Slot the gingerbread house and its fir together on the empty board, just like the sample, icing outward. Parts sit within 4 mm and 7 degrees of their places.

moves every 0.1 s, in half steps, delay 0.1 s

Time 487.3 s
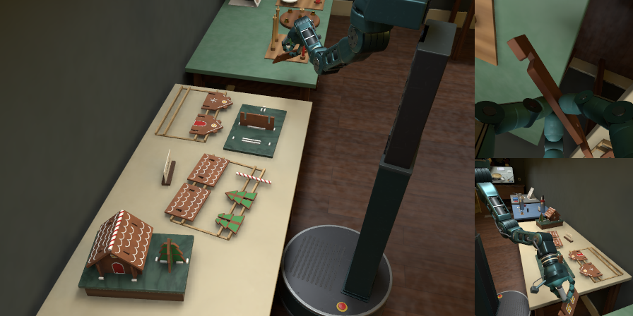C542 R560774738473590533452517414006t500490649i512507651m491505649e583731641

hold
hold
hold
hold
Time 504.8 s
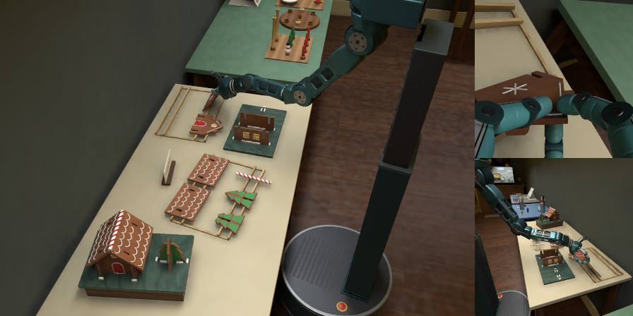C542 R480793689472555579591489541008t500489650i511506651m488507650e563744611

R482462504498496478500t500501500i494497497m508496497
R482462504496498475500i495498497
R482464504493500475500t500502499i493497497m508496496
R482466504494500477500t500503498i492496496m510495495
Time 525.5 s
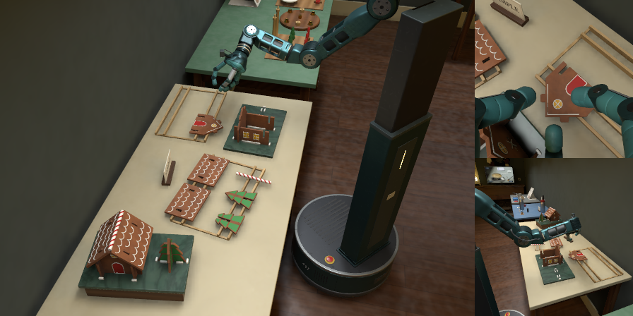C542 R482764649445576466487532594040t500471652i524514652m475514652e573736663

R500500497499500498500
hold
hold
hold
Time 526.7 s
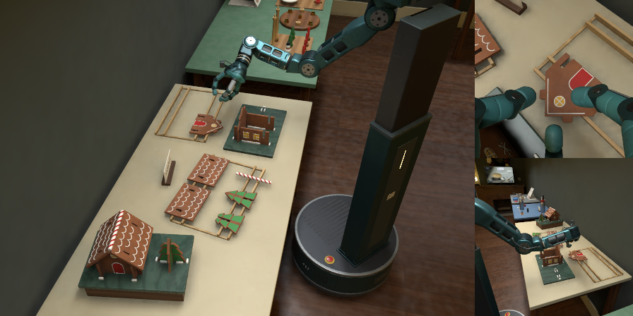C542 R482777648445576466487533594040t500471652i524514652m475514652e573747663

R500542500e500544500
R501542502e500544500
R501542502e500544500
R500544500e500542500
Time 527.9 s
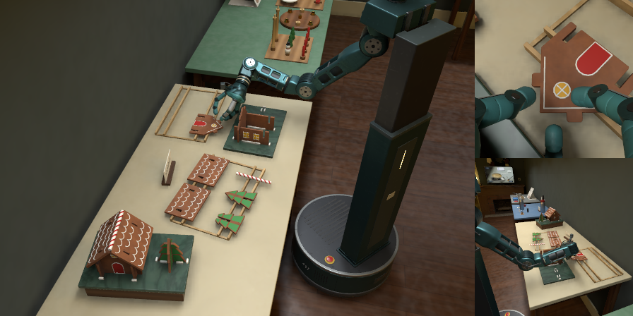C542 R482801648445576466487533594040t500471652i524514652m475514652e573773663

hold
hold
R498514497
R493528495
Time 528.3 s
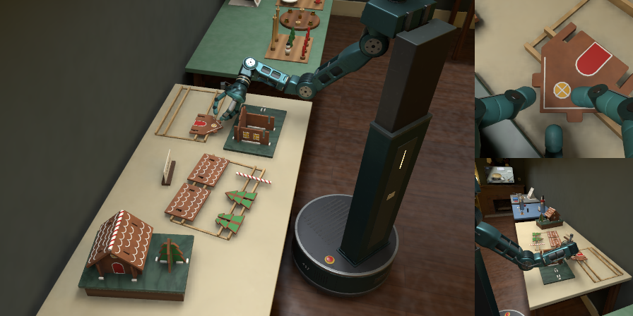C542 R482801648445576466487533594040t500471652i524514652m475514652e573773663

R489536493500498500500
R489538493
R492532493
R495522497
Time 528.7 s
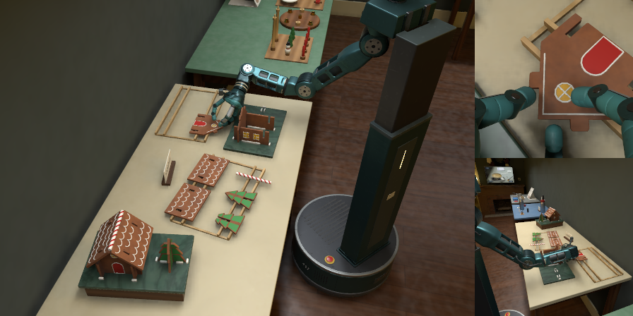C542 R480809647446576465486533593040t500471652i524514652m475514652e572772663

R492512496
R491508495
R489504493
R489504493502500499500
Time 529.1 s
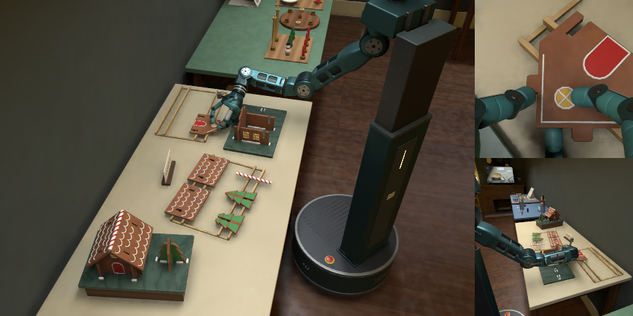C542 R478811646445576465486533593039t500471652i524514652m476514652e570771662

R489502493m499500501
R491502495
R493498498497500500500
R497496500494500499500t500502500i498499500m501499501
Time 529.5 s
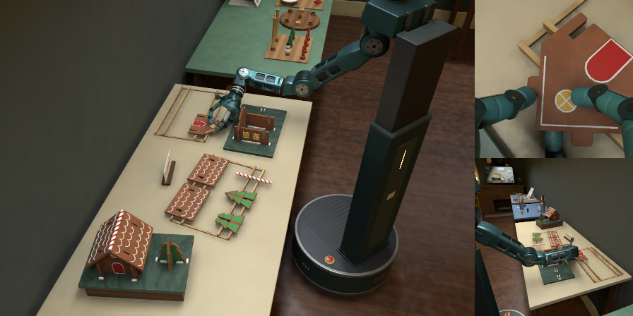C542 R476811645446577466486532594039t500471652i524514652m476514652e568769662

R498494501493500501500t500508500i493496500m506496500
R500492503493500501500t500511500i490494500m511494500
R500490503493500501500t500511500i490494500m511493499
R501492502493500501500t500501500i498499499m503498498
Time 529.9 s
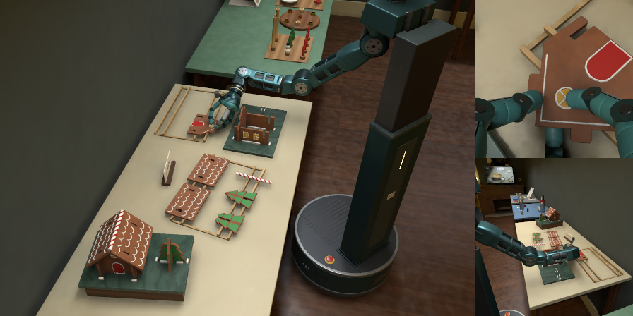C542 R476810645446575462486537592026t500480652i519511653m480511654e567768663

R500494500493502498500t500499499i495497497m506497496
R498496501493502498500t500501498i493496495m508496495
R498494501493500498500
R501496502494500499500t500505498i492495496m509495496
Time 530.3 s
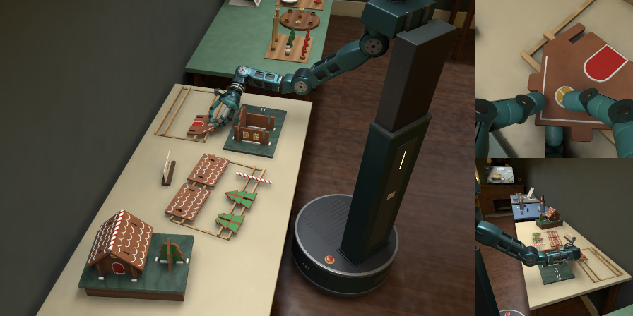C542 R476808645446573458487542590020t500483651i516509651m483510652e567768664

R501496502494500499500t500503499
Ri494496498
hold
hold
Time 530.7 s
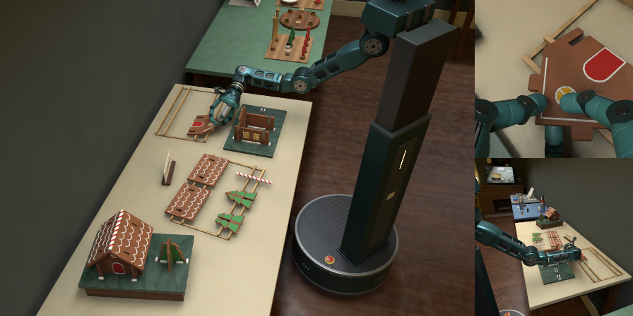C542 R476807645446572456487544589017t500484651i514508651m484509652e567767665

Ri496497498
Rm508495496
Rm508495496
Rm508495496
Rm508495496
Rm508495496
Rm508494496
R498498501496502498500t500505498i493496497m511493495
R497492502489504496500t500506498i492495496m512492494
R495484507481506495500m512492494
R492476509473508495500i492495496
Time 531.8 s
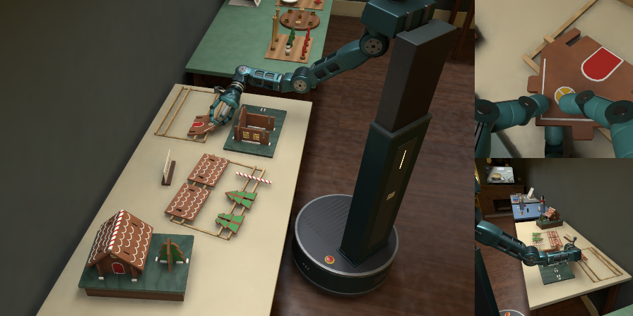C542 R476807645446571454489548587014t500486650i512507650m484509652e567766665

R490472510469512496500
R490470510468516495500t500503499i493496497m512493494
R489468511469516494500
R487464510472518494500
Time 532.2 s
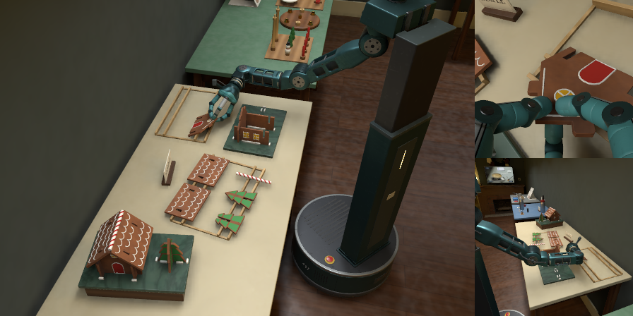C542 R474801647444562445498566575008t500489649i509505649m487508651e566765668

R486460508477518493500
R487460506481514489500
R484458505485510484500
R481458505490506480500
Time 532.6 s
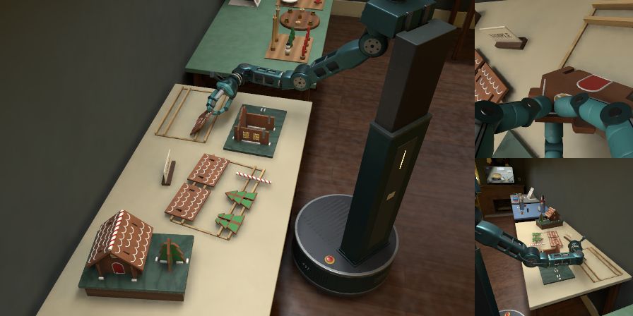C542 R471793649441555441511578562007t500489650i508505649m488507651e567766669

R481460505491502476500
R481460505493502475500
R482464504496500475500
R487472503496500482500
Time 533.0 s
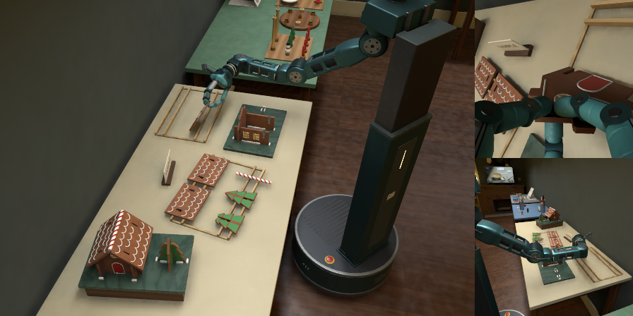C542 R467784650449561439526579556007t500489650i508505649m488507651e562759670

R492482503497500490500
R497494502
hold
hold
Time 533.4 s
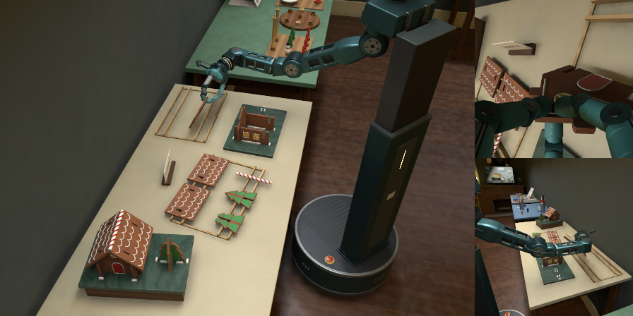C542 R465780650456564437533577555007t500489650i508505649m488507651e558752672

hold
R500496500
R500486500e500488500
R500474500e500474500
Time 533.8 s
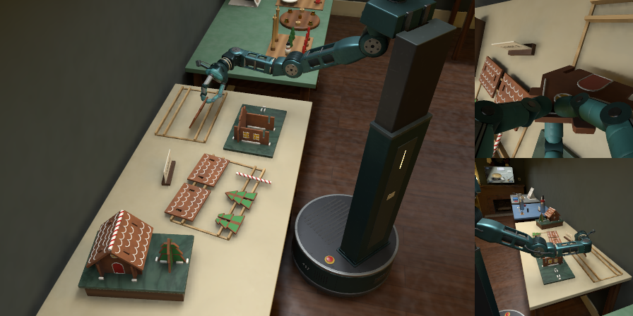C542 R465780650455564437533577555007t500489650i508505649m488507651e558752672

R500462500e500464500
R502452499e502462499
R502448499e502460499
R503454500e500458500
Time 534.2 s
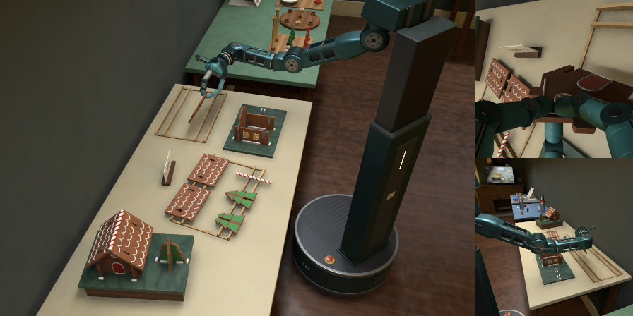C542 R465774650455564437533577555007t500489650i508505649m488507651e558746672

R501456502e500456500
R500456500e500456500
R500456500e500456500
R500456500e500456500
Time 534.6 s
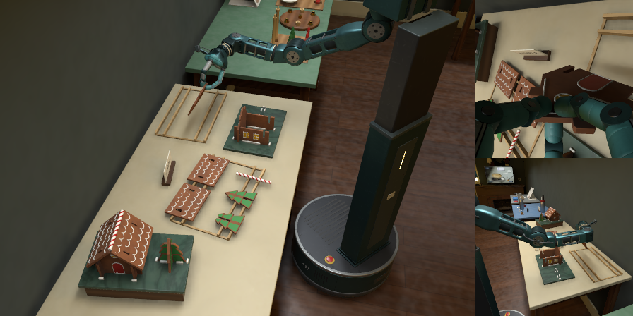C542 R465762650455564437533577555007t500489650i508505649m488507651e558736672

R500456500e500458500
R500460500e500460500
R501460502e500460500
R501458502e500458500
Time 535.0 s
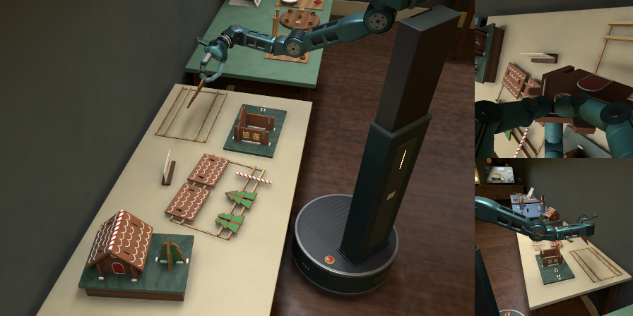C542 R465753650455564437533577555007t500489650i508505649m488507651e558727672

R500458500e500458500
R502464499e500460500
R502474499e500460500
R500488500
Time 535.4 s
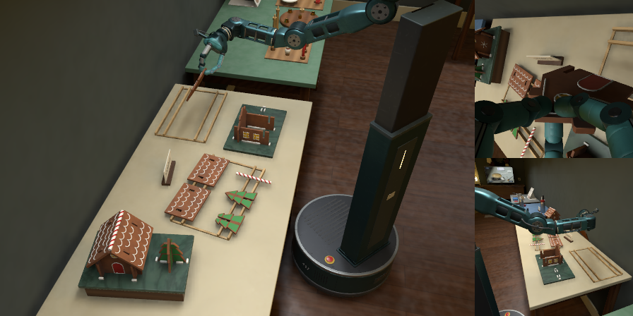C542 R465744650455564437533577555007t500489650i508505649m488507651e558718672

hold
hold
hold
hold
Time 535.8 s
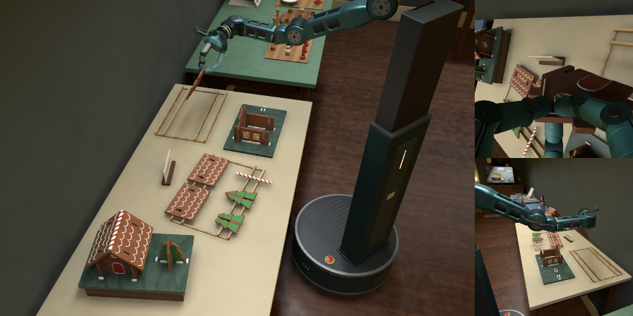C542 R465743650455564437533577555007t500489650i508505649m488507651e558715672

hold
B496500494
B486500482
B474501466
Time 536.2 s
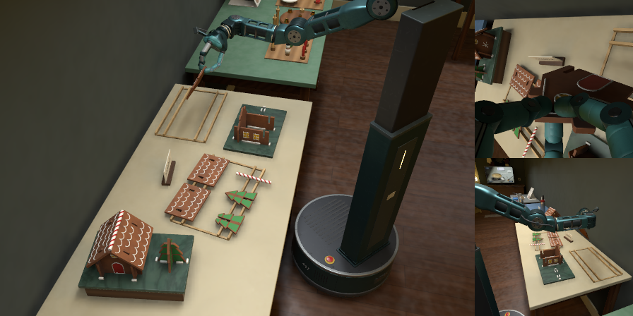C542 R465743650455564437533577555007t500489650i508505649m488507651e558715671

R508494497 B464502451
R510492497 B455503440
B448503433
B444504428
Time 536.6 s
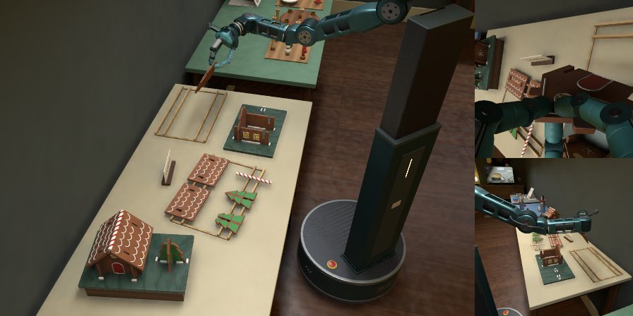C542 R477743661448564443540577550007t500489650i508505649m488507651e572715670

R499500498 B442504424
B442504425
B445504430
B451504437
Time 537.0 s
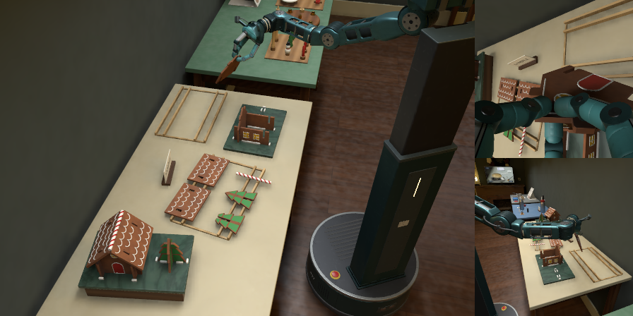C542 R500743673437564456550577540007t500489650i508505649m488507651e595715662

B459503448
R497502502 B468502461
B478501475
R495504504 B490501489
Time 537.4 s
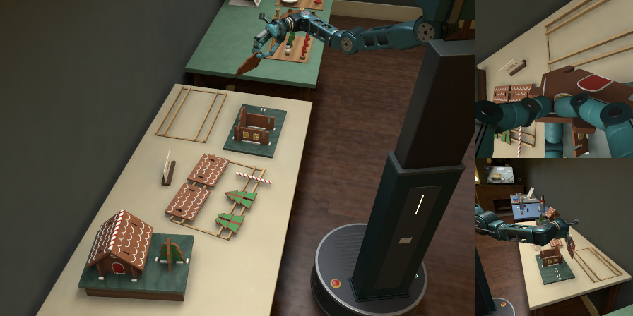C542 R520742679430564468556577531007t500489650i508505649m488507651e610715653

R494502502 B494501502
B488501514
B476500527
R500496490502500499500 B465500541
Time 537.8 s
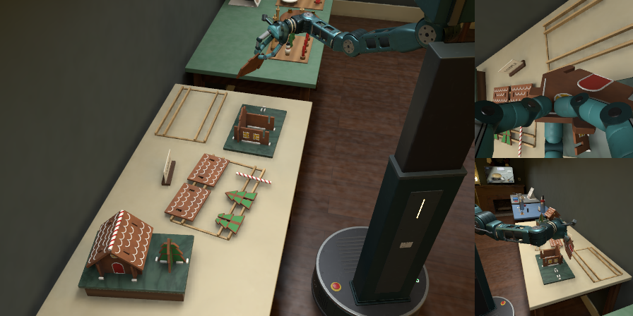C542 R520743677430564468556577530007t500489650i508505649m488507651e611715648

R500492480 B456499552
B448498561
R499498493 B441497569
B436496574
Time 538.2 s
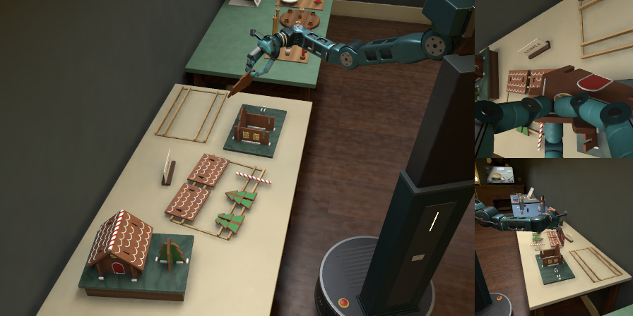C542 R511743645434564460553577537007t500489650i508505649m488507651e604715623

R503498500 B434495577
B433495578
B433495576
B435495573
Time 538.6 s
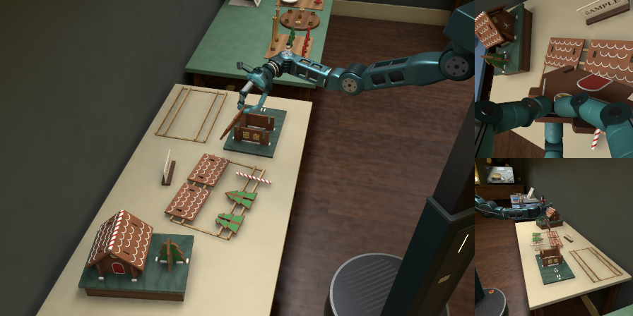C542 R503743576446564446542577549007t500489650i508505649m488507651e599715582

B440495567
B446496559
R500500510 B454497549
R500500510 B463498539
